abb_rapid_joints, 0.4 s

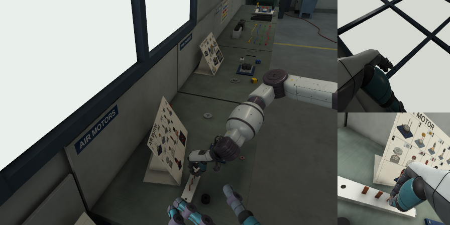R joints 95 34 -106 105 32 -72 100, 728 -63 56, 9 1 -100, 98 -20 9, 0, tips 21 47 153, 25 68 155, 9 54 92. L joints 30 26 37 134 49 -49 70, 570 455 601, 79 -59 17, -50 -77 -39, 119, tips 21 14 152, 30 -130 154, 6 -130 154. Torso joints 532. Base. Camera 525 738 1003, 32 -75 -58, -93 -37 -2
T_ROB_R: MoveAbsJ [94.8,34.3,-105.5,104.6,31.6,-72.4,99.8], vmax, fine, tool0;
T_ROB_R: g_MoveTo 0.0;
T_ROB_R: Set_thumb [21.2,46.9,153.1];
T_ROB_R: Set_index [24.6,67.6,155.1];
T_ROB_R: Set_middle [8.8,54.3,92.3];
T_ROB_L: MoveAbsJ [30.4,25.6,36.9,134.2,48.5,-48.7,70.3], vmax, fine, tool0;
T_ROB_L: g_MoveTo 119.0;
T_ROB_L: Set_thumb [21.4,13.5,151.9];
T_ROB_L: Set_index [29.9,-129.6,153.6];
T_ROB_L: Set_middle [5.8,-130.1,154.5];
Set_torso [531.9];
Set_base [0.0,0.0,0.0];

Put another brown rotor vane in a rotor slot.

T_ROB_R: MoveAbsJ [95.1,34.4,-105.3,104.9,31.9,-72.7,99.6], vmax, fine, tool0;
T_ROB_R: Set_thumb [22.2,56.7,150.5];
T_ROB_R: Set_index [25.5,58.8,152.5];
T_ROB_R: Set_middle [8.8,54.4,85.2];
Set_base [-0.1,-0.1,0.0];
